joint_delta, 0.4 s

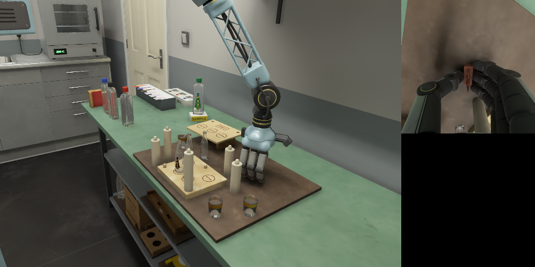R joints 35 84 -14 67 26 32 119, 624 -522 37, -1 0 -100, -100 -5 1, 17, tips 0 -21 176, 30 18 178, 0 19 178, -30 17 178. Torso joints 853. Base. Camera -187 -835 550, 76 51 -40, 57 -82 2

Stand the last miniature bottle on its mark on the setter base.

R500500500501500500500501t500499500i500501500m500501500r500501500
